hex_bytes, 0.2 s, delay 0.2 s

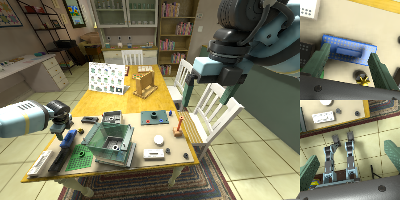R 164 188 231, 0 100 0, 100 0 9, 110. L -521 538 352, -34 94 -3, -9 0 100, 65. Base. Camera 618, 0 62 78, 100 0 0

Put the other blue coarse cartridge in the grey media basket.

8008008008008008000007C27FF885800800800694800800800
